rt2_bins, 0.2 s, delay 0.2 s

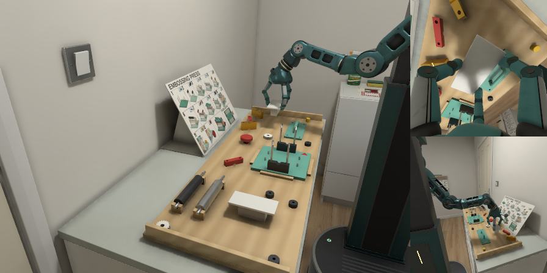R -81 -508 123, 0 0 -100, -2 100 0, 76, tips 0 -42 153, 42 24 153, -42 24 153. Base. Camera 1168 -305 528, -83 -37 -42, -40 92 -1

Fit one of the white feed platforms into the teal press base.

0 128 128 128 128 128 128 148 128 128 128 128 128 128 128 128 128 152 128 128
